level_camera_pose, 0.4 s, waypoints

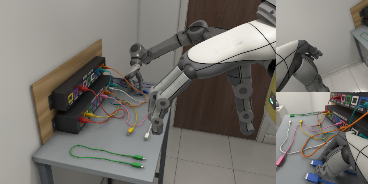R 25 569 1112, 39 82 -41, -73 1 -68, 2, tips 16 36 134, 18 61 136, 7 47 76, -11 44 67. L 97 189 287, 0 100 0, 100 0 -8, 104, tips 9 10 133, 25 -112 135, 6 -113 135, -11 -113 131. Base. Camera 585, 2 46 89, 100 -4 0
R506642528539582459427501432002t500500500i500500500m500500500r500500500 L524547322500600500600500492104t500500500i500500500m500500500r500500500 B500500500

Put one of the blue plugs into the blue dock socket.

R505637530539582459427500432000t501514495i501485495m500500495r500500496
